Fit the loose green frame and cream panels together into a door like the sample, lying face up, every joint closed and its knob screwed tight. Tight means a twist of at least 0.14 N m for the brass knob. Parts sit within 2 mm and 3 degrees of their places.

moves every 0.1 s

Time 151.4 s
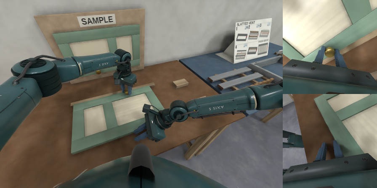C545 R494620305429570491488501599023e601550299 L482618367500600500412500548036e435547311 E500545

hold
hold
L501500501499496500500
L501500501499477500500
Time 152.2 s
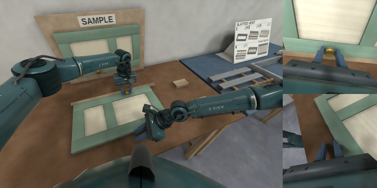C545 R494620305429570491488501599023e601550299 L482618367500600499406499467035e435547311 E500545

L500500501500444500500
L500500501500444500500
L500501500500444500500
L500501500500444500500
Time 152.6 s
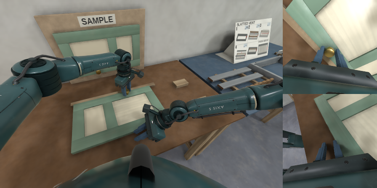C545 R494620305429570491488501599023e601550299 L482618367500600500460499408035e435547311 E500545

L500501501500444500500
L499500501500444500500
L500500500499444500500e502496501
L500501500499444500500
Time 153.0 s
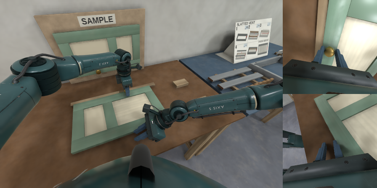C545 R494619305429570491488501599023e601550299 L482618367500600499541499409035e435546311 E500545

L500501501500444500500
L499501501500445500500
L499500501500445500500
L500500500500444500500
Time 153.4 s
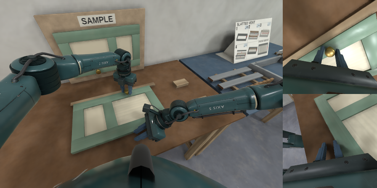C545 R494619305429570491488501599023e601550299 L482618367500600499595500467035e435546311 E500545

L500501500500444500500
L500501501500444500500
L500500501499444500500
L500500501499444500500
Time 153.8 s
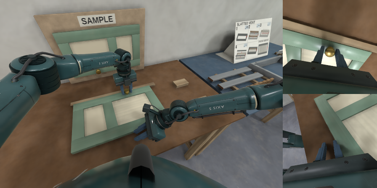C545 R494619305429570491488501599023e601550299 L482618367500600499588500547035e435545311 E500545

L499501500500445500500
L500501500500445500500
L500500501499444500500
L500500501499444500500
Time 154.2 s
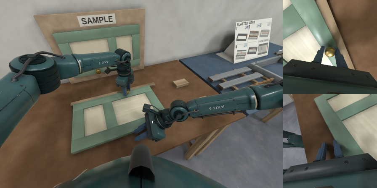C545 R494619305429570491488501599023e601550299 L482618367500600499525501597035e435545311 E500545

L499500500500445501482
L500501500500445500500e501495501
L500501501500452500500
L500501500499489500500
